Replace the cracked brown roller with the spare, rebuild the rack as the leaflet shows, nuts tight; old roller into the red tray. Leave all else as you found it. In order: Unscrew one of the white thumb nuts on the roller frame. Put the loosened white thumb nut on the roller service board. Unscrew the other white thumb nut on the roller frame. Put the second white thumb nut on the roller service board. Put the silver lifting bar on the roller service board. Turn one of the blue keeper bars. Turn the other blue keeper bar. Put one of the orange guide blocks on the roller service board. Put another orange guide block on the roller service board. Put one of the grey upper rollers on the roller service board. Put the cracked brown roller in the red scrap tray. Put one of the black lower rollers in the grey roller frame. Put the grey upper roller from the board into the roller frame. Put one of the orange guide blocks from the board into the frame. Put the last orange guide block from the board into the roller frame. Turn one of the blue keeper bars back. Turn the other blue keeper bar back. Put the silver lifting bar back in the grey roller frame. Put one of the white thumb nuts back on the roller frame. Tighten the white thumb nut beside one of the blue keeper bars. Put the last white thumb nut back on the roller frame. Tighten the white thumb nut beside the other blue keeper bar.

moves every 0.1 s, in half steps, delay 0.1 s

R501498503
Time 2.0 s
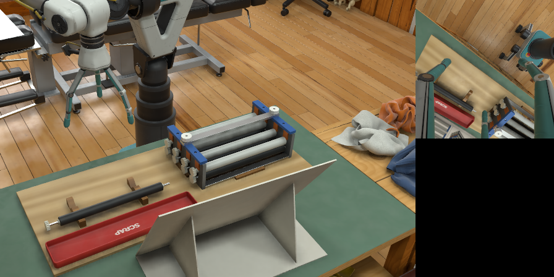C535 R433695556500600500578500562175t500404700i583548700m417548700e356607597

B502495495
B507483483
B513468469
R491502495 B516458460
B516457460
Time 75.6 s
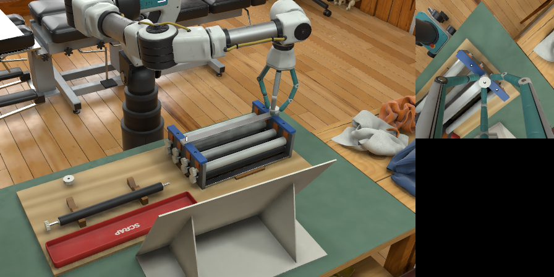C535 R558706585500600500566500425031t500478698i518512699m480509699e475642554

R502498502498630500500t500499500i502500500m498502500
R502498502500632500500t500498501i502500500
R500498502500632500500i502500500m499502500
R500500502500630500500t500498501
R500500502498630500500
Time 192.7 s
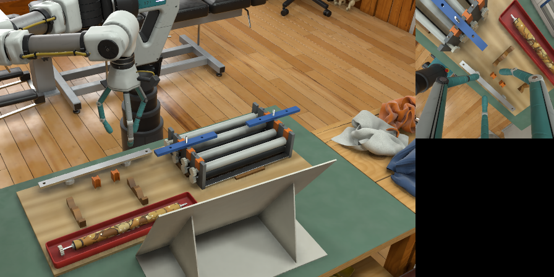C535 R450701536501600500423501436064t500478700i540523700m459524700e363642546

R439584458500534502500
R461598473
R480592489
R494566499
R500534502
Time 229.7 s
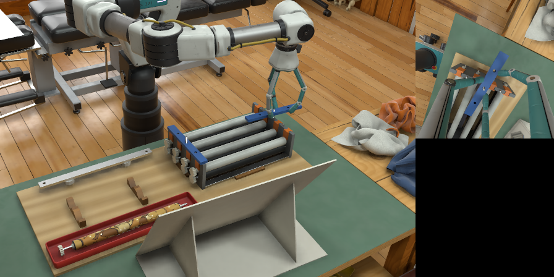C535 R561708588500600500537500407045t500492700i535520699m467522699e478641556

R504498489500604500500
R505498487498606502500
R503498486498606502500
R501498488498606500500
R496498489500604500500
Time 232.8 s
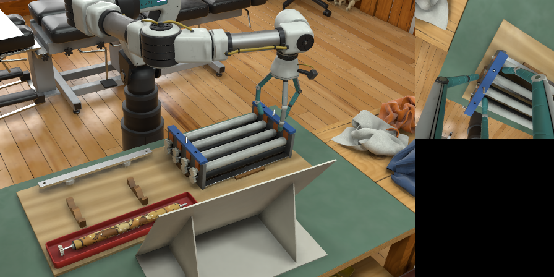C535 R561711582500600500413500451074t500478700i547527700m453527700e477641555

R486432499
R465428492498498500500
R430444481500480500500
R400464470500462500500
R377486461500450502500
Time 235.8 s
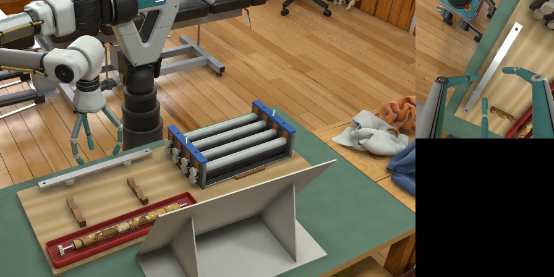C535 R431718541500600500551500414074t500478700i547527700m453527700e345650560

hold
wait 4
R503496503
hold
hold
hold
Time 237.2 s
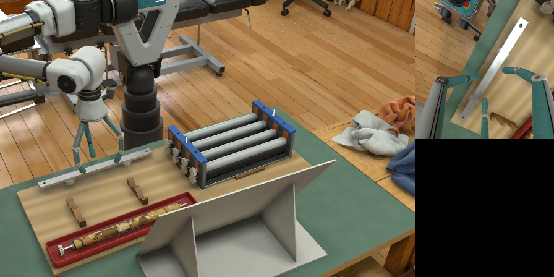C535 R431725541500600500551500414074t500478700i547527700m453527700e345651560

hold
hold
hold
hold
Rt500513500i490494500m510494500
Rt500516499i486492500m514492500
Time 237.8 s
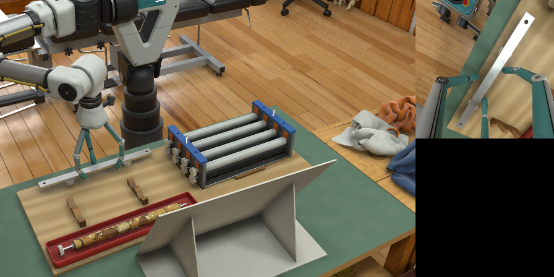C535 R431729541500600500551500414074t500478700i547527700m453527700e345652560

Rt500517498
Rt500510498i492495500m507495500
Rt500516496i491493499m508493499
Rt500522493i488490498m510490498
Rt500524491i487486497m512487497
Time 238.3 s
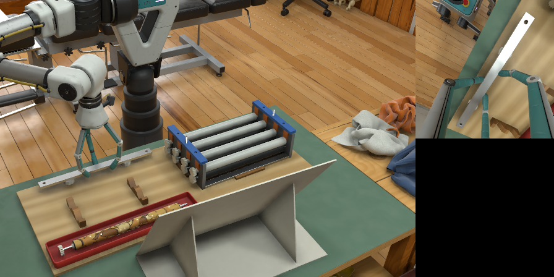C535 R431729541500600500551500414047t500493700i534523700m465523700e345652560

Rt500526488i487482496m512482496
Rt500526487i487477495m513478495
hold
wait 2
R500476502
R500452502
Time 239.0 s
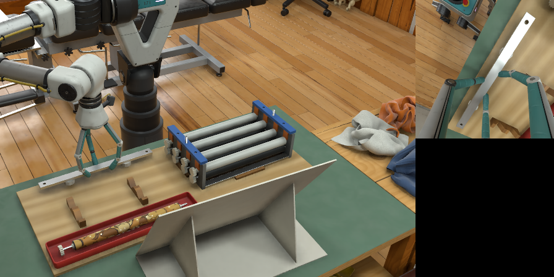C535 R431729541500600500551500414045t500494699i533522700m467523699e345652560

R502426502
R503410505
R507394506
R517382508e514474485
R546392514
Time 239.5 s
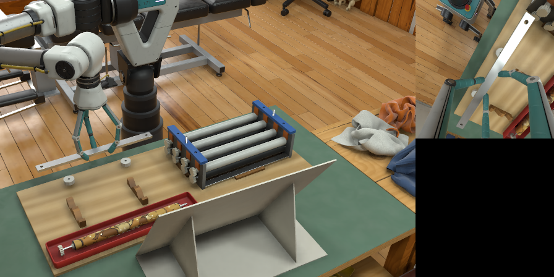C535 R432712541500600500552500414045t500494699i533522700m467523699e345650560

R578414525
R607446533
R623472537
R627488538
R630494540e624490437
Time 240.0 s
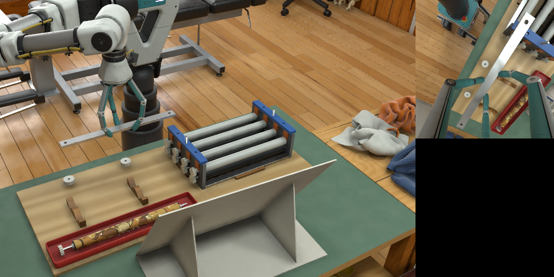C535 R451698546499600500551500414045t500494699i533522700m467523699e362645546

R628496540e626488447
R628496540e628488456
R628498540e628492464
R628498540
R628498540
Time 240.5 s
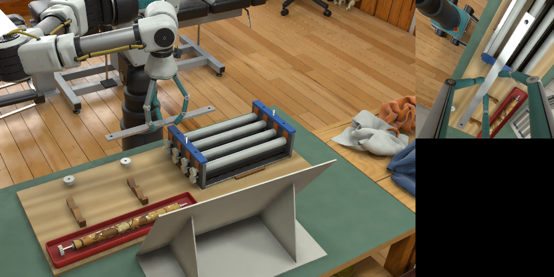C535 R481698555499600500551501414045t500494699i533522700m467523699e399642533

R628496540
R628496540
R628498540
R626500540
R623506539
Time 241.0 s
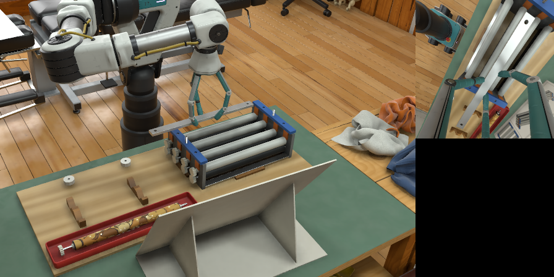C535 R509698563499600500551501414045t500494699i533522700m467523699e429641533

R603518533e590502519
R577526525
R544522514
hold
hold
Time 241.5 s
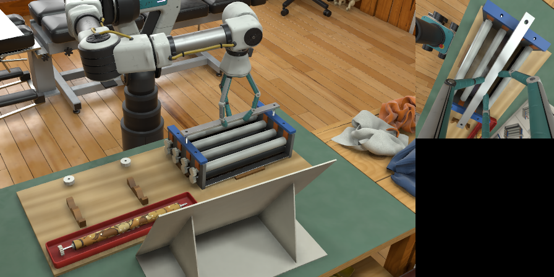C535 R525703567499600500551501414045t500494699i533522700m467523699e443641536

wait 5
R499498504
hold
hold
hold
R501498504
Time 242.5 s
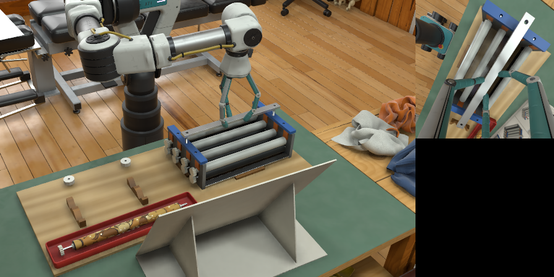C535 R525703567500600500551500414045t500494699i533522700m467523699e443642536

R501500504500502500500
R501506504
R501510504
R499508504
hold
hold
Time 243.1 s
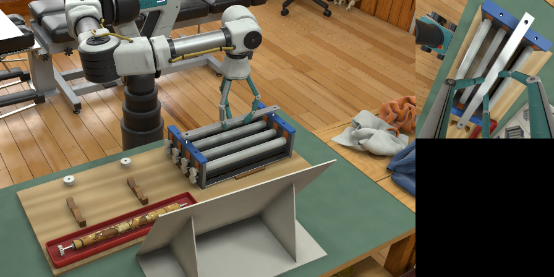C535 R525705568500600500551500414045t500494699i533522700m467523699e443643536

hold
R502508502
R502518502
R502526502
R502522502
R502514502
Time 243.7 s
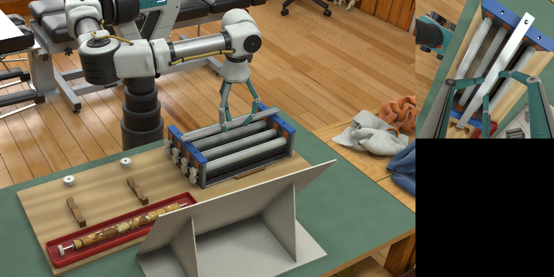C535 R525708568500600500551500414045t500494699i533522700m467523699e443645536

hold
R499500504
hold
hold
hold
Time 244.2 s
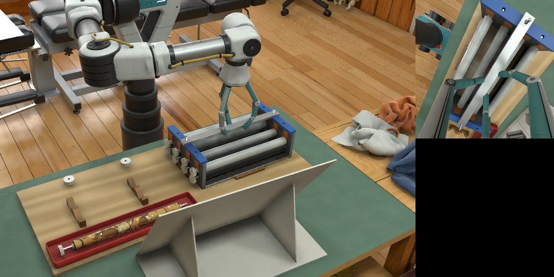C535 R525710568500600500551500414045t500494699i533522699m467523699e443645536

Rt500486500i512507500m489506500
Rt500489498i522513499m481511500
Rt500491496i524515499m476514499
Rt500488500i514508499m485509499
Rt500493502i497497500m501498500
Rt500496504i491492501m509493501
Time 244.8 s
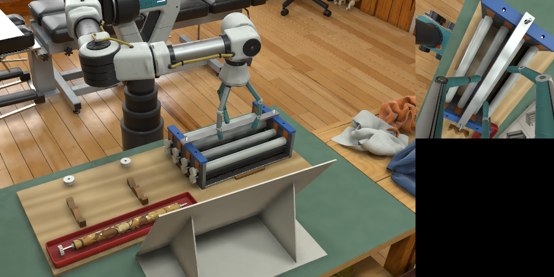C535 R525710568500600500551500414090t500478697i556536699m444535699e443645536

Rt500502502m509493501
Ri496496500m505496500
Ri498498500
hold
Rm500499500
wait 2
R502476502t500496500i495497500m505497500
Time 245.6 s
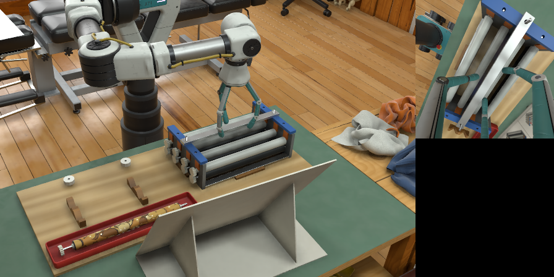C535 R525710568500600500551500414073t500478700i547527699m454527699e443645536

R498454502i490494500m510494500
R478438497i490494500m510494500
R453438492i490494500m510494500
R416456484i490494500m510494500
R389474476i490494500m510494500
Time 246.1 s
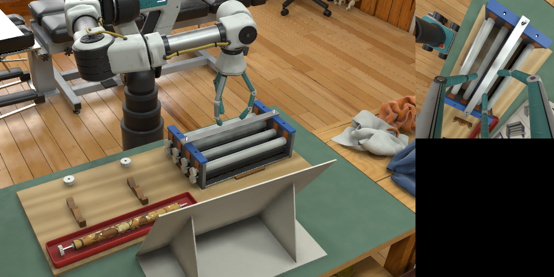C535 R520700567500600500551500414057t500474700i534520700m466520700e440641535

R371490472i499499500m501500500
R367496471t500511497i487493497m513493497
R367498471t500499500i498499500m502499500e358506496
R367498471i496498500m503498500
R367498473500500502500m499501501
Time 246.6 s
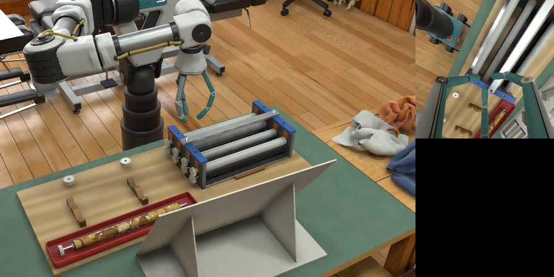C535 R489698559501600500551500414040t500475699i523514699m477514699e406642532

R367498473
R369500472
R371508472
R381530474
R394558479
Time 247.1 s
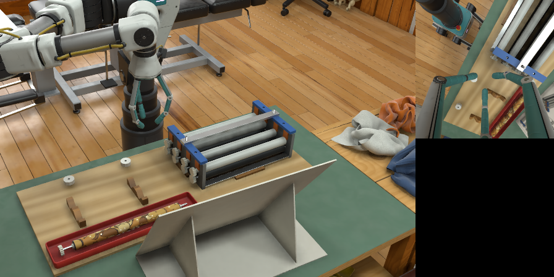C535 R461700553501600500551499414040t500473700i523513699m477514699e375646540

R423590485e401532550
R455610492e433532537
R482604498
R496584501
R500548502
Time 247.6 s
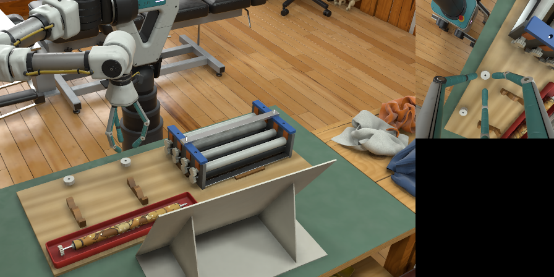C535 R450719550500600500551500414040t500473700i523513699m478514699e362651546

hold
hold
hold
R502516500
R503532497500498500500
R503544497
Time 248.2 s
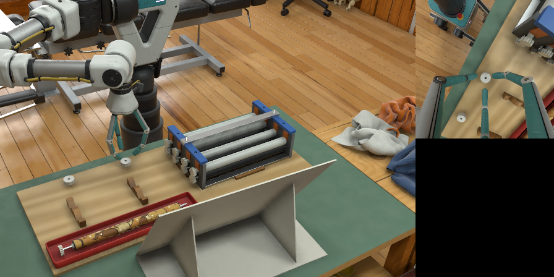C535 R450725550500600500551500414040t500473700i523513699m478514699e362654546

R502540498
R502526502
hold
hold
hold
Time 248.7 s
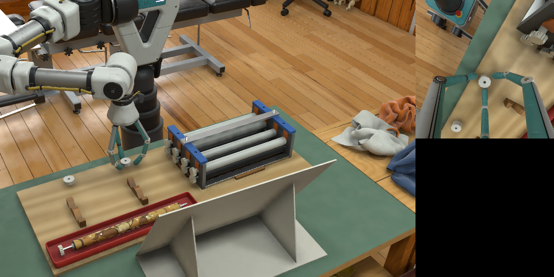C535 R450732550500600500552500414040t500473700i523513699m478514699e362656546

Rt500503500i498499501m501499501
Rt500506500i497498501m503498501
Ri496498500m504497500
Rt500506500i495497500m505497500
Rt500506500i495497500m505497500
Rt500506500i495497500m504497500
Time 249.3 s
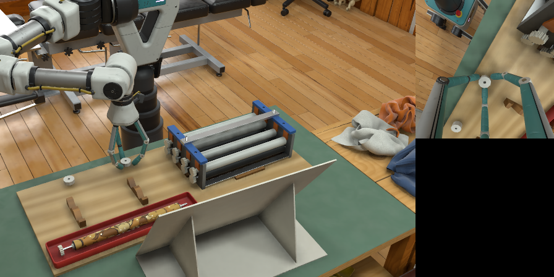C535 R450732550500600500552500414029t500480700i519511700m481511700e362656547

Rt500501499i499499499m501499499
Rt500508497i490494496m510494496
Rt500515494i481489492m519488492
Rt500520493i475486490m525485490
Rm525485489
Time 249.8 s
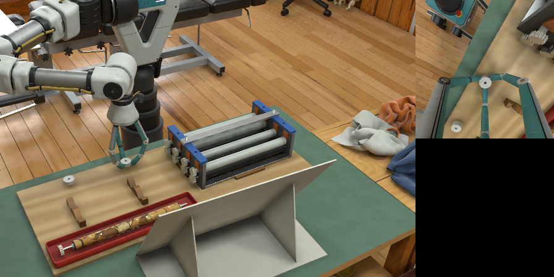C535 R450732550500600500552500414023t500484699i516509699m483510699e362656547

hold
hold
R502478502
R502454502
R502426502
R499408504
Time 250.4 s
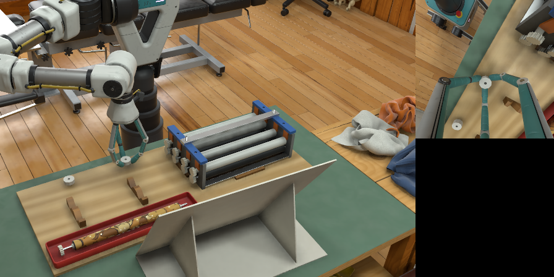C535 R450728550500600500552500414022t500484699i515509699m484510699e362654546

R501390504e496464499
R507378506e508460493
R530380513e533460479
R555392520500498500500i476488490m526485489e567464465
R585422531500484502500e598470452
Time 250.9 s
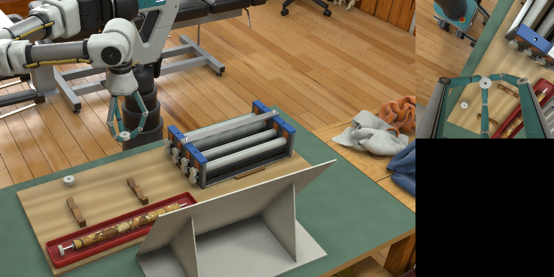C535 R453704551500600500552500414022t500484699i515509699m484510699e368646543

R607450537500468502500e617476450
R620476542500460500500e629484454
R623490545500462500500e633488463
R625496545500466500500
R626498543500468500500
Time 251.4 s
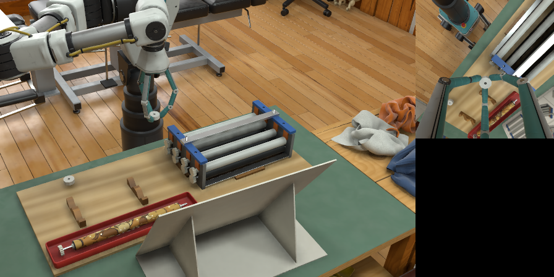C535 R473696557500600500568500426022t500485699i515509699m484510699e391642534

R626498543500470498500
R624498543498470498500
R623498545498470498500t500517494i475489490m525485489
R625498545498468498500
R625498545500468498500e621490520
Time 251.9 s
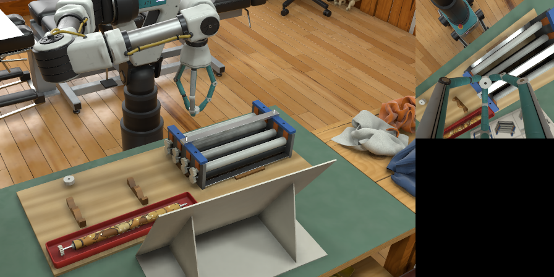C535 R503696567499600500584500446022t500485698i515509699m483510699e428641533

R626498543500468498500
R624498543498470498500
R623498545498470498500
R623498545498468498500
R623500545500466500500
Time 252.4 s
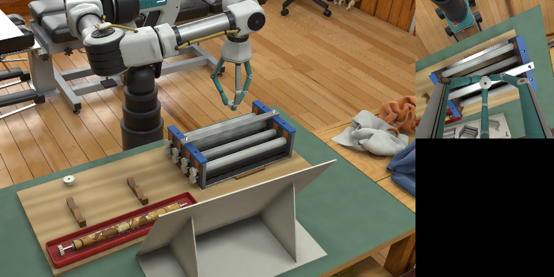C535 R528696575500600500594500465022t500485698i515510699m483510699e449639539

R624504543500464500500
R618512542498464498500
R597526535498474498500
R568536525
R536530514
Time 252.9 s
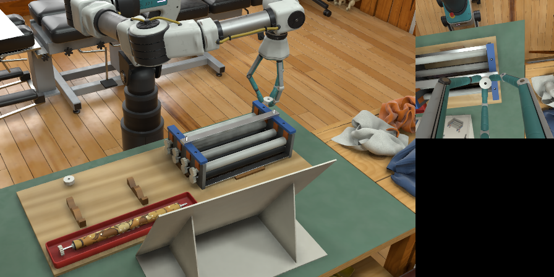C535 R555699584499600500600501490022t500485698i515510699m483510699e475639553

R515516507
hold
hold
R500498502500500498500i476488490m526486489
hold
